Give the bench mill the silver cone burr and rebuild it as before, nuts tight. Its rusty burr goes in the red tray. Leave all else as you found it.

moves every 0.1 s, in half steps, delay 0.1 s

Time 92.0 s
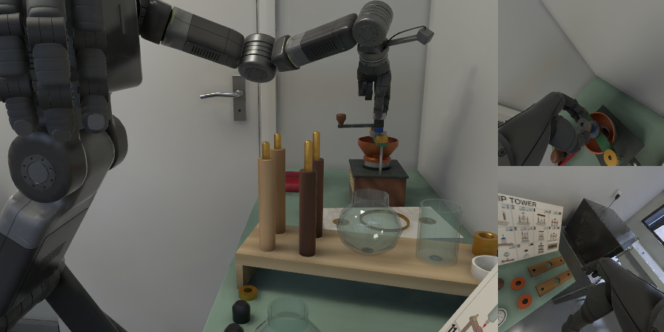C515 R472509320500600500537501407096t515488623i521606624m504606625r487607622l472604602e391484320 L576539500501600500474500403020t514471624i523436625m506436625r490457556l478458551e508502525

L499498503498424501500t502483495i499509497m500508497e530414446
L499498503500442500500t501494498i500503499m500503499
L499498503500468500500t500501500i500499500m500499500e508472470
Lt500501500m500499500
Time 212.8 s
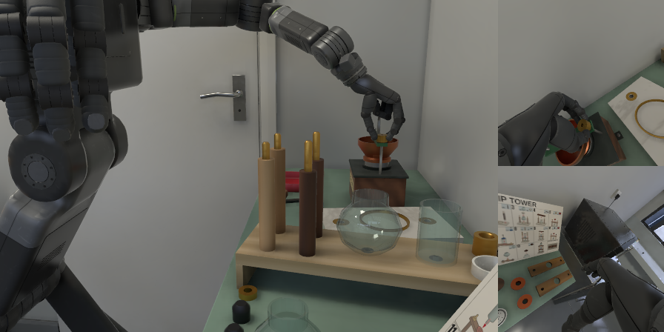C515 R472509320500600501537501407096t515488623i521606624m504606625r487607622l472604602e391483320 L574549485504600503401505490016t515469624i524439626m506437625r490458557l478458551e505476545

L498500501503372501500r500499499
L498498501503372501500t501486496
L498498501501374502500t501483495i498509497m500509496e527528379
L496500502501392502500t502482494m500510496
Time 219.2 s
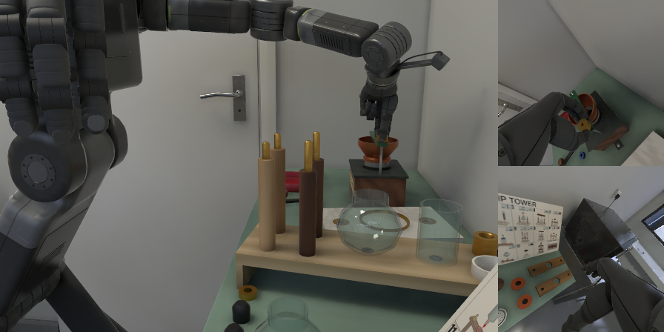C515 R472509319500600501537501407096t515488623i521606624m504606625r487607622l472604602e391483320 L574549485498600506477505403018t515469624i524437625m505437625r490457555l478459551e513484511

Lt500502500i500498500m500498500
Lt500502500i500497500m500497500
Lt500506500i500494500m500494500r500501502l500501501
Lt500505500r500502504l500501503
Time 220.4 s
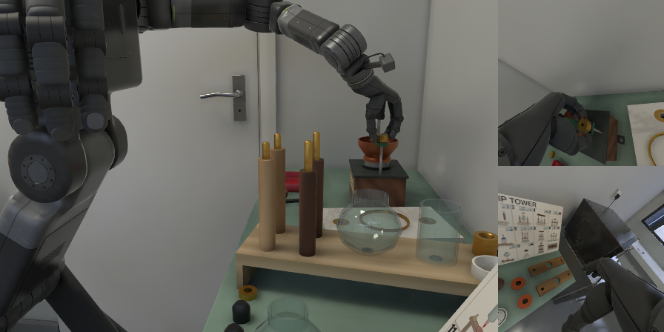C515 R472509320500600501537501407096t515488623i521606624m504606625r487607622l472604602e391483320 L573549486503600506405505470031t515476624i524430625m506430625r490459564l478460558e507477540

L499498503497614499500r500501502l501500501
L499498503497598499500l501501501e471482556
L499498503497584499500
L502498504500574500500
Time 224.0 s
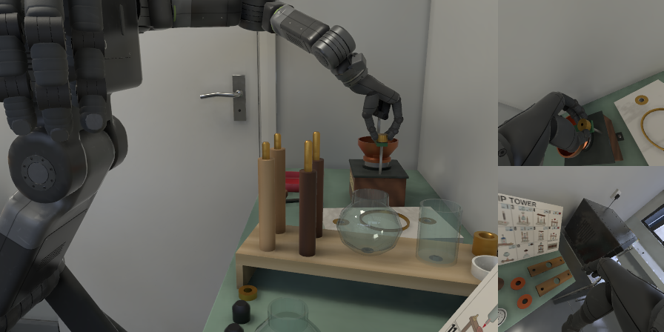C515 R472509320500600501537501407096t515488623i521606624m504606625r487607622l472604602e391483320 L573549485504600505405505469016t515468624i524437625m506438625r490458556l478458551e507476539

L501498502501372502500t502483494e536524379
L501498502501378502500t502483495i499509497m500508497
L498498501501396502500t501482494i499509497m500508497
L496498502500418500500t501489497i499506498m500505498
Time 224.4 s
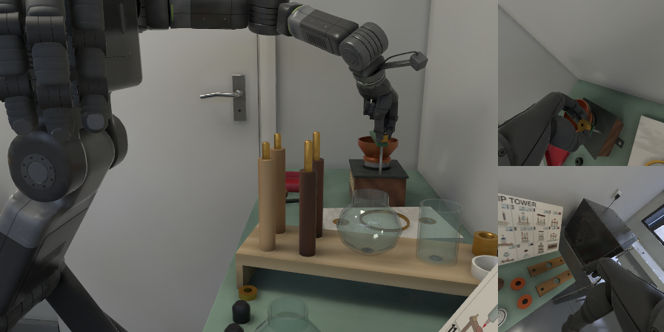C515 R472509319500600501537501407096t515488623i521606624m504606625r487607622l472604602e391483320 L574549485499600506455505411016t515469624i524437625m506438625r490457556l478458551e513482518

L497498504500450500500t500497499i499502499m500502499
L497498504500476500500t500501500i499500500m500500499
Lt500502500i500499500m500499500
Lt500502500i500498500m500498500
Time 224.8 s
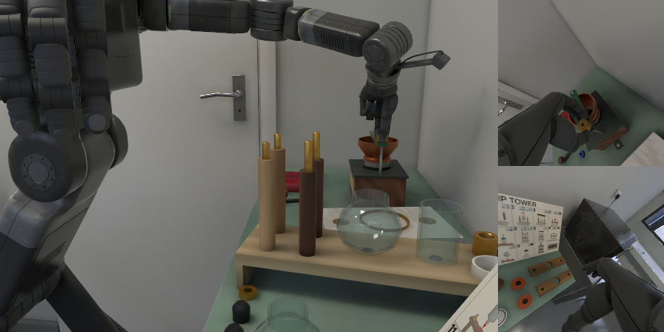C515 R472509320500600501537501407096t515488623i521606624m504606625r487607622l472604602e391483320 L574549485498600505477505403020t515471624i524436625m506437625r490457556l478458551e513484511

Lt500502500i500498500m500497500
Lt500504500i500495500m500495500r500501502l500501501
Lt500504500m500495500r500502504l500501503
Lr500504505l500501503
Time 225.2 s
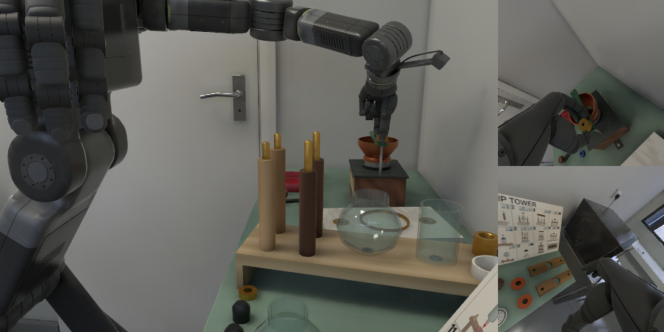C515 R472509319500600501537501407096t515488623i521606624m504606625r487607622l472604602e391483320 L573549485498600505477505403028t515474624i524431625m506432625r490458557l478459552e513484511

Lr500502506l501501506
L501498502r500500504
Lr500499503
L501498502r500500502l500500502
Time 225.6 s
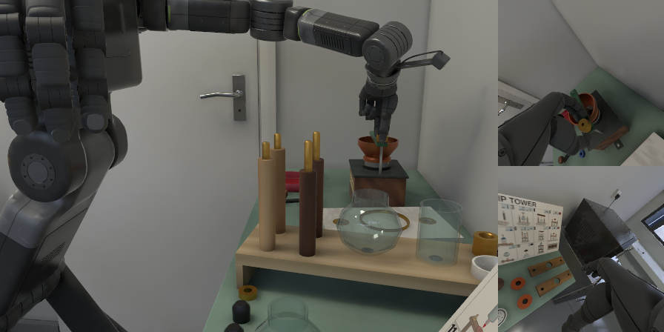C515 R472509320500600501537501407096t515488623i521606624m504606625r487607622l472604602e391483320 L574549485498600505477505403030t515476624i524430625m506431625r490459563l479460558e513484511

Lr500500502
Lr500500502
Ll500501501
L499498503500516500500
L499498503500544500500e500480542
L497498504500576500500
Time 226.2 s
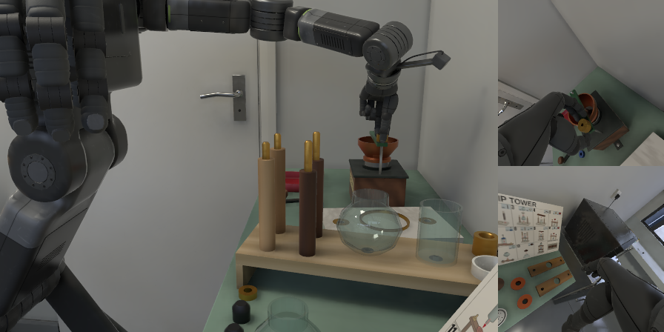C515 R472509319500600501537501407096t515488623i521606624m504606625r487607622l472604602e391483320 L574549485498600506471505404030t515476624i524430625m506431625r490459566l478461560e513483514

L495498504500602500500
L495498504500618500500e477472615
L495498503498624501500
L496496502498624501500e460476612
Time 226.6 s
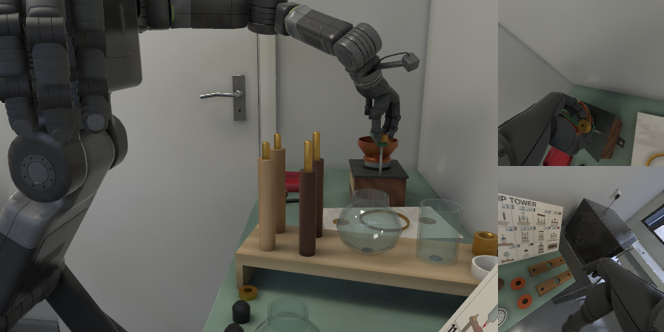C515 R472509320500600501537501407096t515488623i521606624m504606625r487607622l472604602e391483320 L574549486502600506418505443030t515476624i524430625m506431625r490459566l478461560e509478534

L496498502497624499500
L499496503497614499500
Re500498500 L500500504497600499500e469482557
L500498504498584501500
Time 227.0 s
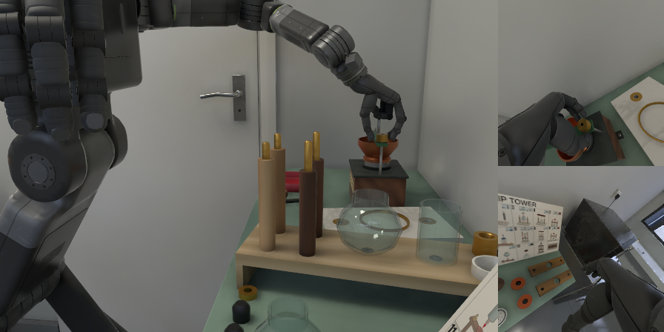C515 R472509320500600501537501407096t515488623i521606624m504606625r487607622l472604602e391483320 L573549486505600503401504517030t515476624i524430625m506431625r490459566l478461560e502475550

L502498504498574501500
L504496503499566498500
L504498503499562498500
L503498505499558498500
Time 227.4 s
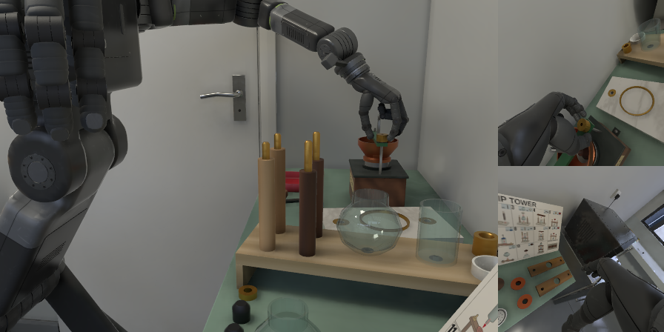C515 R472509320500600501537501407096t515488623i521606624m504606625r487607622l472604602e391483320 L573549486506600500420504560030t515476624i524430625m506431625r490459566l478461560e500474553

L502500504500560500500e494558507
L502498504500568500500e498578496
Re502506499 L499500503500576500500e504584480
L501498502497582499500e513576458
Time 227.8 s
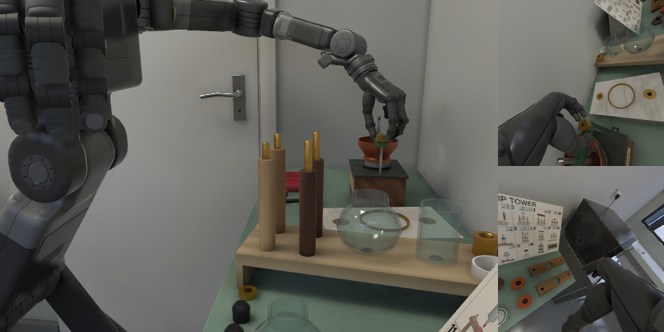C515 R472509320500600501537501407096t515488623i521606624m504606625r487607622l472604602e391483320 L574549486505600498451504587030t515476624i524430625m506431625r490459566l478461560e500486552

L499500503497580499500
L500500500499574498500t500498500i500503500m500502500
L498498501500550500500t500496500i500505500m500504500
L498498501500526500500i500505500
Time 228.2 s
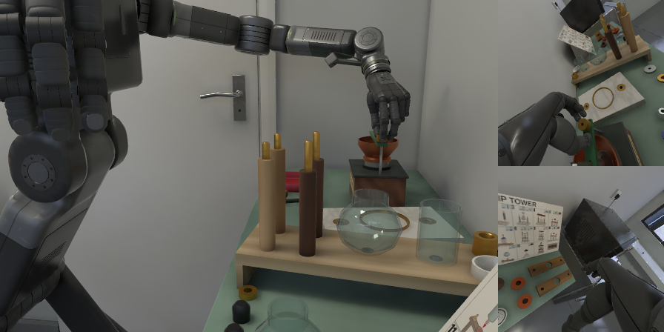C515 R472509320500600501537501407096t515488623i521606624m504606625r487607622l472604602e391484320 L574549486504600495498505600029t515475624i524431625m506431625r490459566l478461560e505493541

Lt500496500i500505500m500504500
L499498503502502499500t500497500i500505500m500504500
Lt500497500m500504500
L499498503500496500500t500501500i500501500m501500500
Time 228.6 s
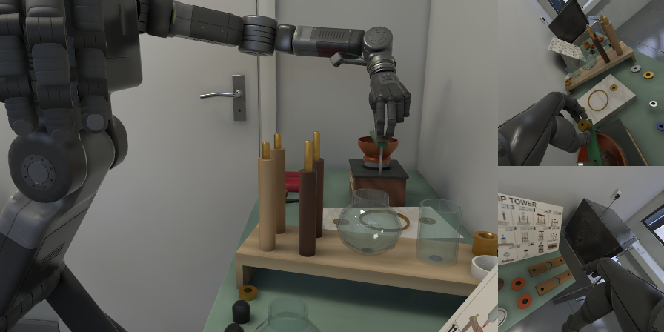C515 R472509320500600501537501407096t515488623i521606624m504606625r487607622l472604602e391484320 L574549486503600495505505600020t515471624i524437626m506436625r490459566l478461560e506493539

L499498503500474500500t501490497i499505498m500504498r500500499l501499499
L499500503500448500500t502480493i498510496m500508496r500500497l501500497
L499498503500428500500t503473490i497514495m499512495
L499498503500420500500t502477492i498512496m499510496r500500497l501500497e468474564
